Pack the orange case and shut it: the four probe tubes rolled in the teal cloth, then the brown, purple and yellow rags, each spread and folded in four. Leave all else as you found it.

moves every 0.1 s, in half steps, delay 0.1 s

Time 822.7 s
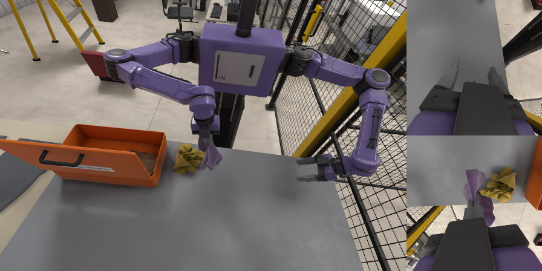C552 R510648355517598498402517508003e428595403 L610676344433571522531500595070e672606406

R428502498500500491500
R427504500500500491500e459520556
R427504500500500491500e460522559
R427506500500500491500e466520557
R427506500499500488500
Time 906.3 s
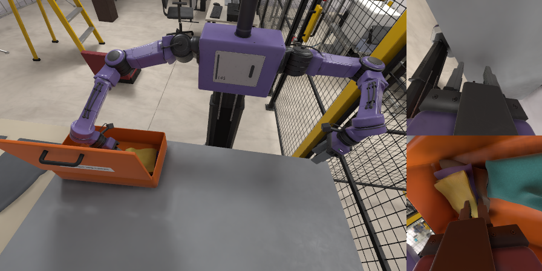C552 R419692362553585495416553506018e413617440 L624660352470595504455489411048e677604426

R490490502
R483480503
R476468504501500503506
R477452507502500510500
R480436510501502516506
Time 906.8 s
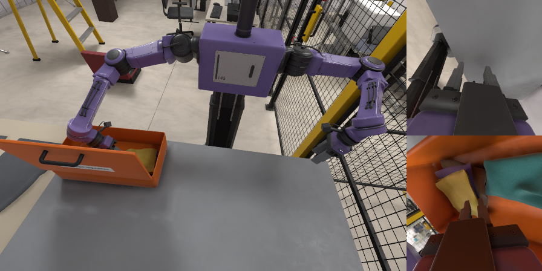C552 R417689362553585496415553506024e412616440 L624660352470595504455489411048e677604426

R491426514501500521500
R499424515502500523510
R511426514503500526500
R517428515503500526511
R523430516503500526500
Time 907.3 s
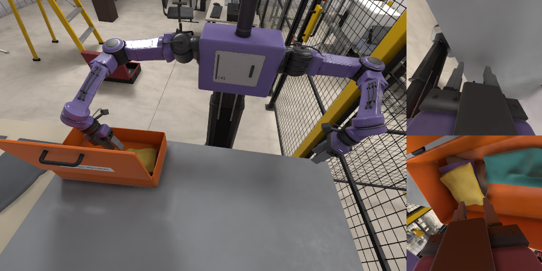C552 R415672365536593497407536508051e410606449 L624660352470595504455489411048e677604426

R528432516503500526510
R530432517501500525500
R528434516502500523507
R524442514503500521500
R519452511503500517500
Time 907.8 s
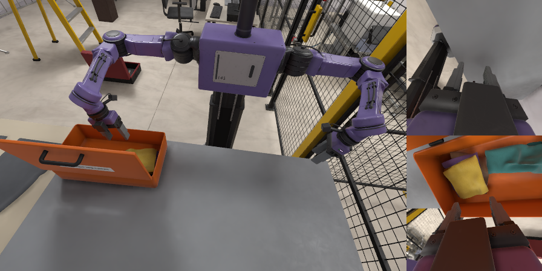C552 R421658369518598497402519508068e410602454 L624660352470595504455489411048e677604425

R514466507503498512500
R509480504501498507500
R505490503
hold
hold
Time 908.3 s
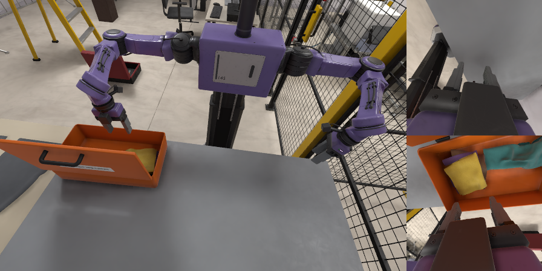C552 R424651370509600499401509508068e410602454 L624660352470595504455489411048e677604426

hold
R500496500500498500500
R498492499500494500500
R496482498499486502500
R495474497499478502494
R493464497499470502500
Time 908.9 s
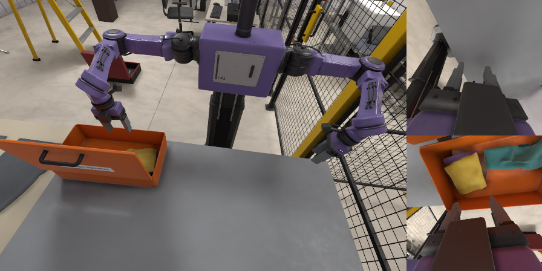C552 R424648370508600499400509502068e410602454 L624660352470595504455489411048e677604426

R491456496499464502496
R491450496496458503500
R491450496496458503495
R490450497498458504500
R488450497499458502496
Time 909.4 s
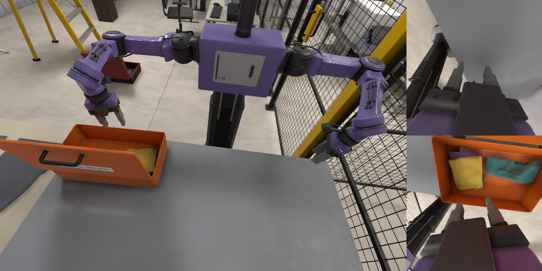C552 R422639369507600499403507476053e410602452 L624660352470595504455489411048e677604426

R489448495499456502500
R489450495496458503496
R490452493498458504500
R488454492498458504496
R488454488499458502500
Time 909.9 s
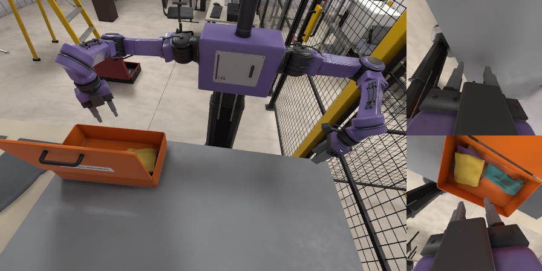C552 R419627368505600500418504442041e410602446 L624660352470595504455489411048e677604426

R487458485499456502496e502488472 Le500502500
R487460485499458502500e505486471
R486462484500458504497e506482474
R487462485500458504500e506480474
R487460485498458504496e506474474
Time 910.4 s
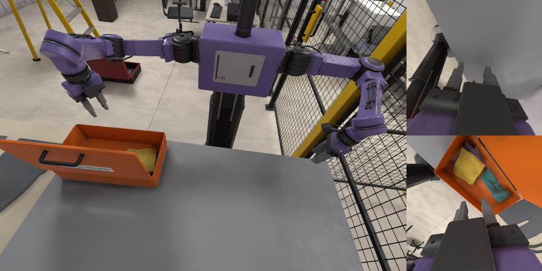C552 R416617365503600501442503418034e411599439 L624660352470595504455489411048e677605426

R487460485499458502500e506476478
R487460485499458502496e507472481
R486460484501456503500e508466479
R486460484498458504500e509462486
R489466486499464502500e509466486
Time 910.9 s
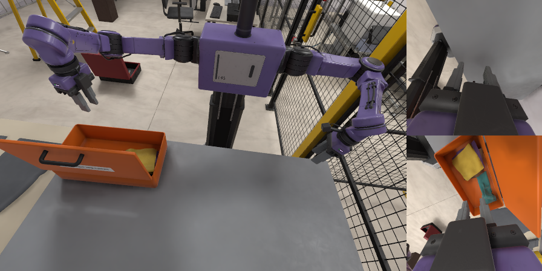C552 R413609362502600501469502405026e413593435 L624660352470595504455489411048e677605426

R492472489499472502497e508472488
R495480493499480502500
R495486496499486502500
hold
R498498499
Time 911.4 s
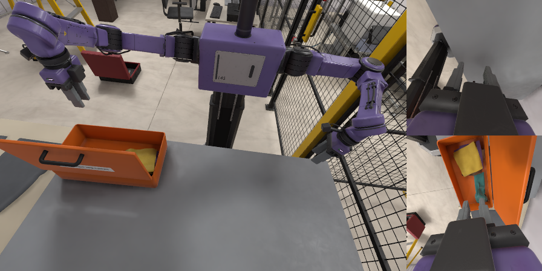C552 R412603359500600501491501400023e414588433 L624660352470595504455489411048e677605426

hold
hold
B504500500
B517500500
B532500500
B541500499
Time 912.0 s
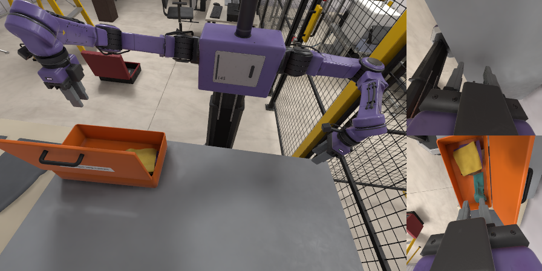C552 R411602358500600500492500400023e414588430 L623660351470595503455489411048e677605423

B542500499
B533500499
B517500500
hold
hold
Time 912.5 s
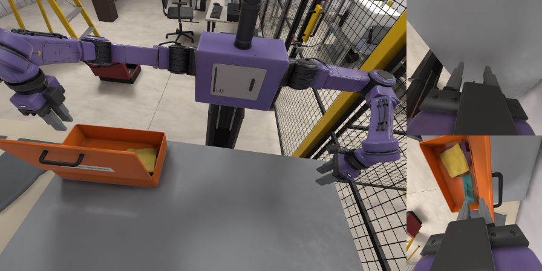C552 R408604336500600502492502400023e411587412 L620661330470595505455490411048e675605405

hold
hold
hold
hold
hold
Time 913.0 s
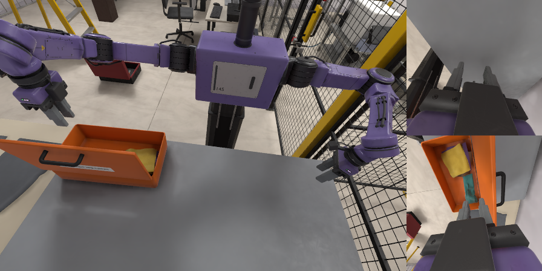C552 R408603339500600501492501400023e411588413 L621661332470595504455490411048e675605405

hold
R500498500
R496502485
R494504471
R490504462e512488470
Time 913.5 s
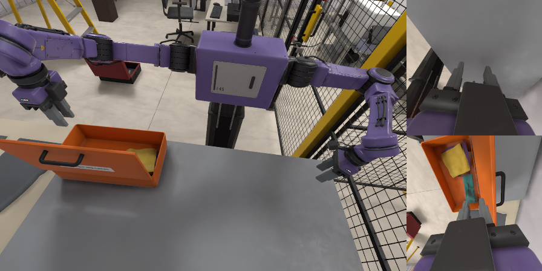C552 R408603339500600501492501400023e412587412 L621660332470595504455489411048e675605405

R488504452e517484460
R484506441e524478451
R484514432e529480445
R482520431e531482446
R486524442497500501500
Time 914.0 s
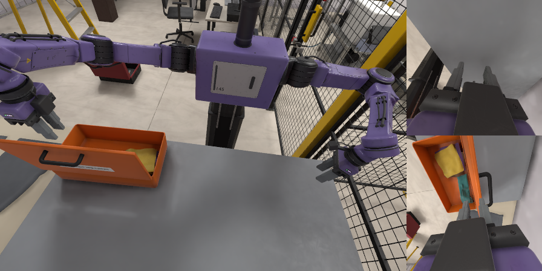C552 R405605326501600502492502400023e418583399 L621660332470595504455489411048e675605405

R490526457
R495522473
R496514485
R499508493
hold
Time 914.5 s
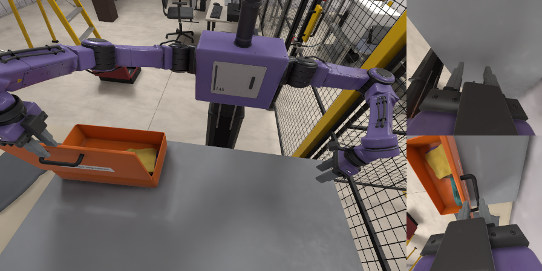C552 R403610318500600501492501400023e420583394 L621660332470595504455489411048e675605405

hold
hold
R500502500
R499504497502500501500
R499510497504500500500
R500518496507500499497
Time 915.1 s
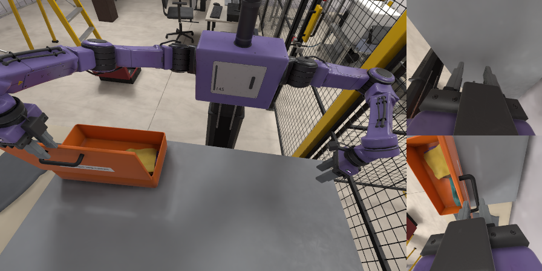C552 R403610317500600501492501400023e420584394 L621660332470595504455489411048e675605405

R501526494509498500500
R500530491511498501500
R497534492512500499500
R499534493512500499500
R497536496
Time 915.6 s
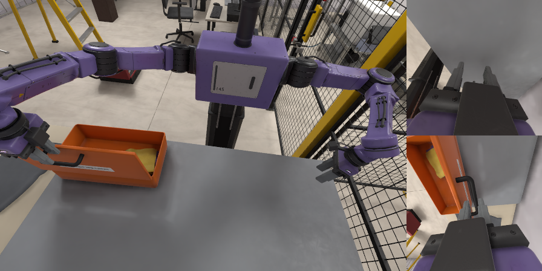C552 R403617316501600509492509401020e424585388 L621660332470595504455489411048e675605405

R499534497504500500500
R499536502
R500536504
R500530504
R501524503
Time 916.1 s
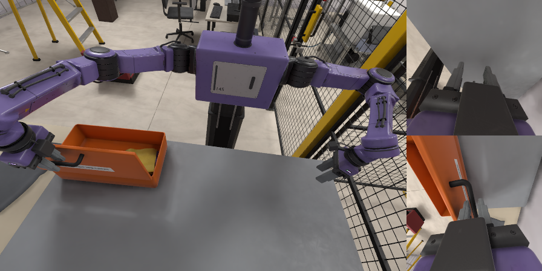C552 R403624315501599512492512401020e423587388 L621660332470595504455489411048e675605405

R501518503
R501512503
hold
hold
hold
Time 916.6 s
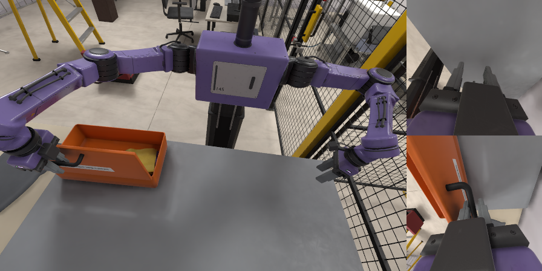C552 R403628316501599512492512401020e421589390 L621660332470595504455489411048e675605405

R500500500502500501495
hold
R500500500500500500495
hold
R500500496500498500496
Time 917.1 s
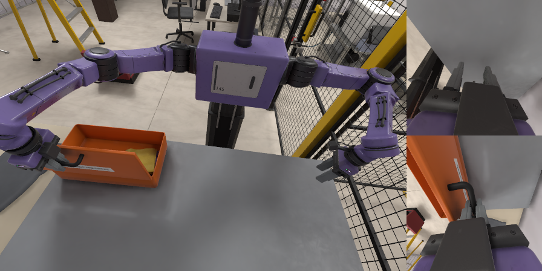C552 R403628317501599512492512401012e421589390 L621660332470595504455489411048e675605405

hold
hold
hold
R500502496500498500500
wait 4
R500500496
R500498500
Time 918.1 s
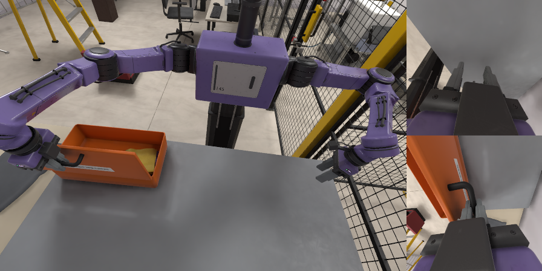C552 R403628317501599513491513401011e421589390 L621660332470595504455489411048e675605405

R500496509
R502492519
R503488535e477508538
R504486546500496500500e474506545
R504488551
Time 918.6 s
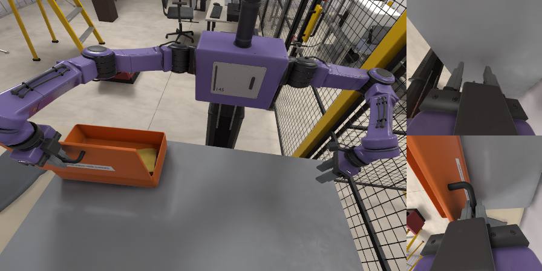C552 R403627320501599512491512401011e419589394 L621661332470595504455490411048e675605405

R504490551
R503494548504496500500
R503496548506498501500
R502498550
R504500551
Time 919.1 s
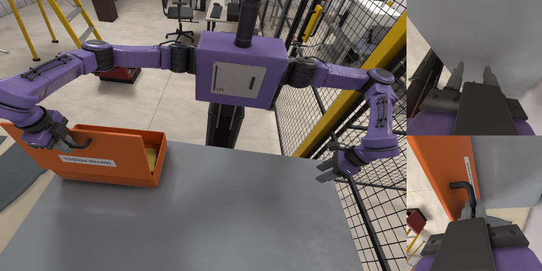C552 R404625333501599513491513401012e413590407 L621660332470595504455489411048e675605405

R503502553504496500500
R502504550506496501500
R502506550
R501506547
R503510548504496500500
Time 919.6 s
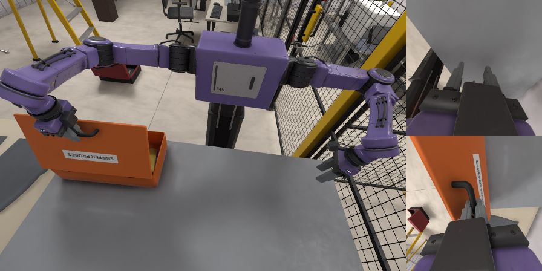C552 R405626343501599515492515401012e410592415 L621660332470595504455489411048e675605405

R503510548
R501514547
R501516547
R502518546
R501520545501498503500
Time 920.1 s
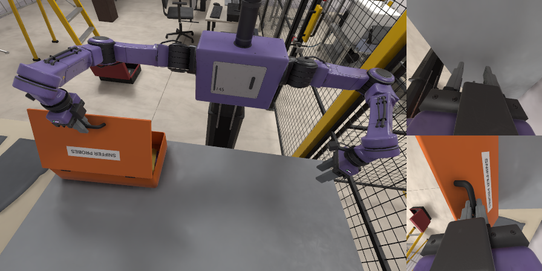C552 R406628354502599516492516402012e408596425 L621660332470595504455489411048e675605405

R501522543499498502500
R501524543
R501526543
R500526540499498502500
R501528538497498501500
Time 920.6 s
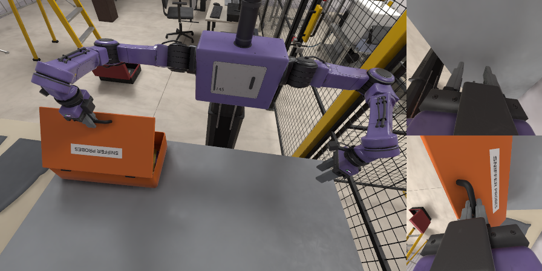C552 R407633364501599515492515401012e408602435 L621660332470595504455489411048e675605405

R500530538496498500500
R500532536493498501500
R500534536493498501500e512532553
R499536533490498502500
R499536530490498502500
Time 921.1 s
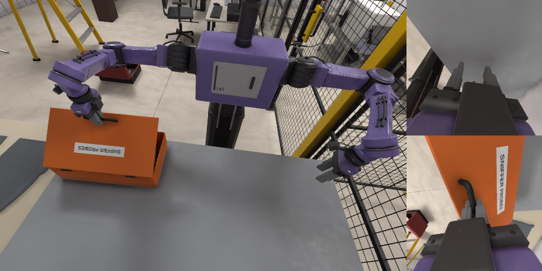C552 R407640372501600509492509401012e410610446 L621660332470595504455489411048e675605405

R499538529490498502500
R498538528490498502500
R499540526490498502500
R498542523490498502500
R498544523490498502500
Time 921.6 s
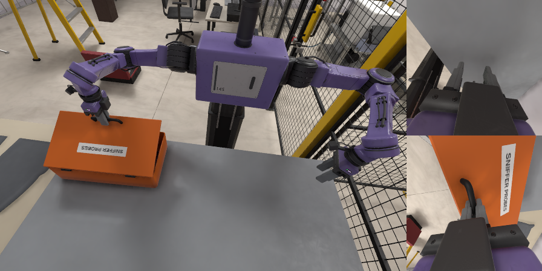C552 R408649379500600500492500400012e415620457 L621660332470595504455489411048e675605405

R497544521488498501500
R497544516490498502500
R497540514490498502500
R497538512493498501500
R496536509493498501500
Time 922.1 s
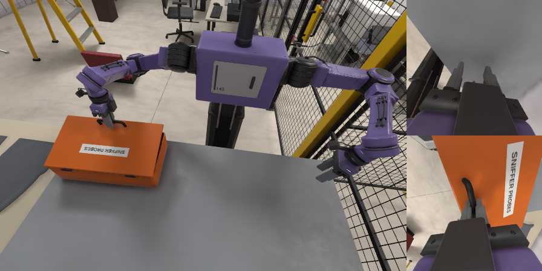C552 R408658384499600491492491401012e423633465 L621660333470595504455489411048e675605405

R497532505493498501500e530530517
R496528505495498502500e523520516
R495522502496498503500e515508514
R496516500e510502512
R496512498499498502500e506496510
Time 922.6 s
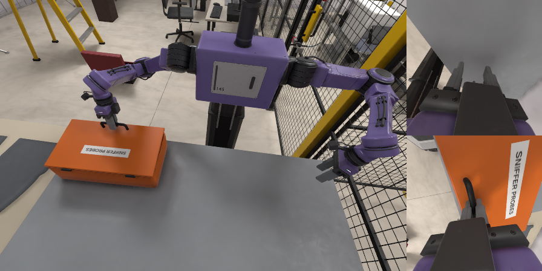C552 R408665386499599486492486401012e431640469 L621660333470595504455489411048e675605405

R495508497499498502500e501492507
Re499492506
hold
hold
hold
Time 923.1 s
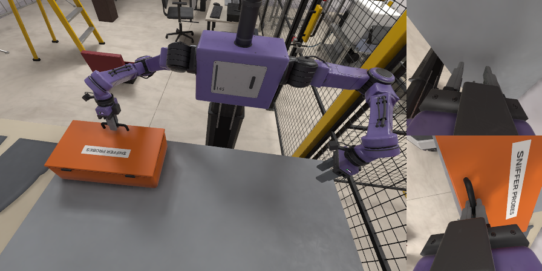C552 R408666386499599485492485401012e431639470 L621660332470595504455489411048e675605405

R495502496
R495504496499500502500
R496506498e501496507
R496506498e498490508
R496508498499500502500e498488508
R496508498e501494507
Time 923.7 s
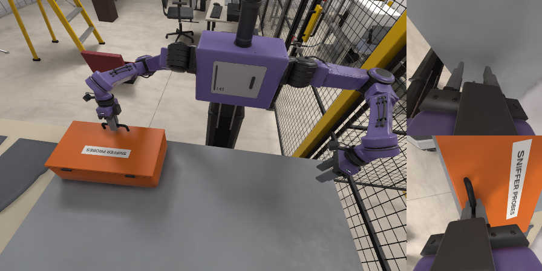C552 R408667387499599484492484402012e432638472 L621660332470595504455489411048e675605405

R496508498e503500504
R496506498499500502500e502498505
R497506496e499492506
R496506498e497486507
Re495484506
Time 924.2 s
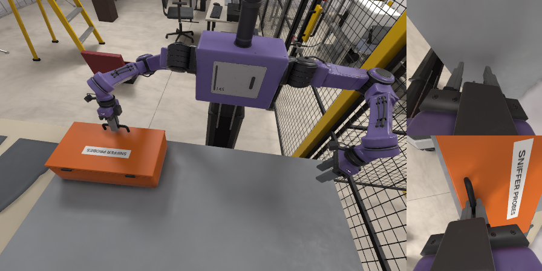C552 R409668387499598483492483402012e433638473 L621660332470595504455489411048e675605405

R495504496
R495504496
R496504498
R496504498
hold
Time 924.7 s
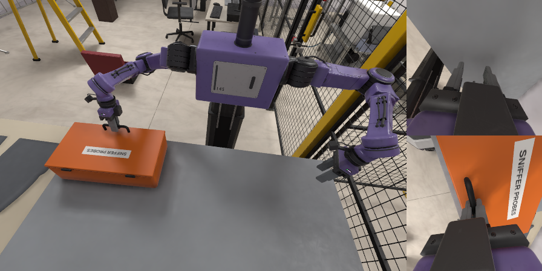C552 R408669387499598483492483402012e432636474 L621660332470595504455489411048e675605405

hold
R498502499500500500500
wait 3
R500500500
hold
hold
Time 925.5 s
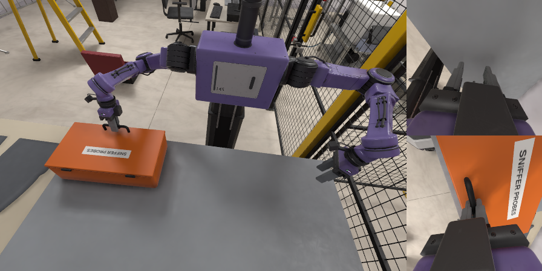C552 R408669387499598483492483402012e433636474 L621660332470595504455489411048e675605405

hold
R500500500500500500510
R500500500500500500509
R500500500500500500514 L500500500500500500504
hold
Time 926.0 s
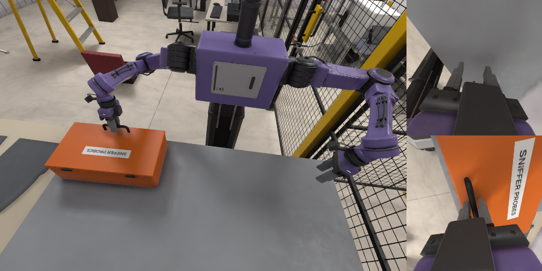C552 R408669387499598483492483402020e433636474 L621660332470595504455489411048e675605405

hold
hold
hold
hold
L500500500500500500506
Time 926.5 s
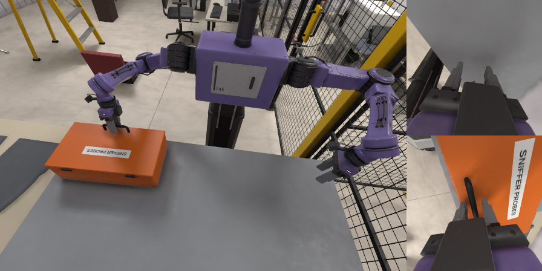C552 R409669387499598483492483402036e433636474 L621660332470595504455489411052e675605405

R498498499
R496494498499500502508 L500500500500500500505
R497482501
R500466504500498500511 L500500500500500500505
R505448507
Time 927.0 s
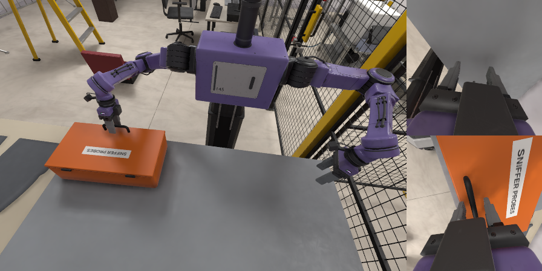C552 R408666387498598482492482402054e432634475 L621660332470595504455489411068e675605405

R513432506503500499511 L500500500500500500505
R524424505e477458498
R533424501504500500510 L500500500500500500506
R540426500504500500500
R545428495507500499511 L500500500500500500505
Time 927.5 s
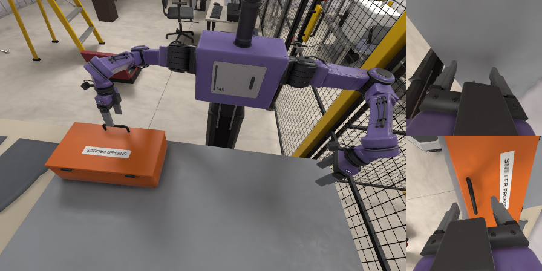C552 R413652388498599484493484402075e428627475 L621660332470595504455489411079e675605405

R547430494
R550430493507500499506 L500500500500500500505
R546436493
R538446494505498498500 L500500500500500500505
R529460496
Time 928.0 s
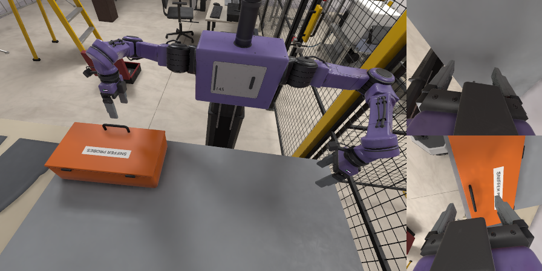C552 R424635387498599488493488401092e420613470 L621661332470595504455489411094e675605405

R519474498503500499500
R509486500
R503494499
hold
hold
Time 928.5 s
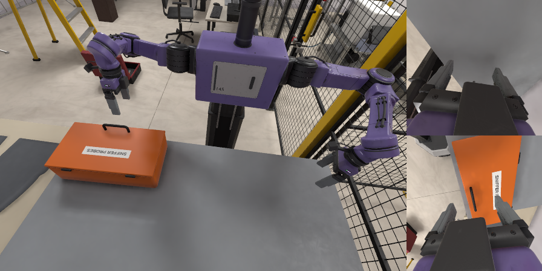C552 R426631386498599490492490401092e419610469 L621661332470595504455489411094e675605405

R500500500
hold
hold
hold
hold
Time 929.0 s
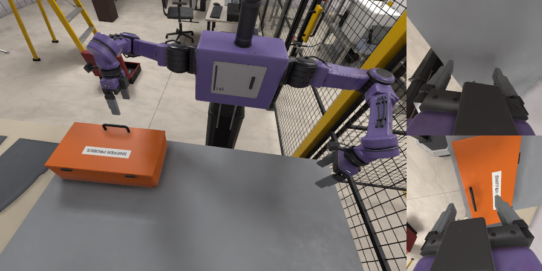C552 R426631386498599490492490401092e419610469 L621661332470595504455489411094e675605405

hold
hold
hold
hold
hold
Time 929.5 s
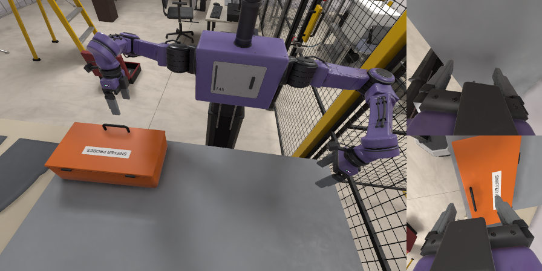C552 R426631386498599490492490401092e419610469 L621661332470595504455489411094e675605405

done
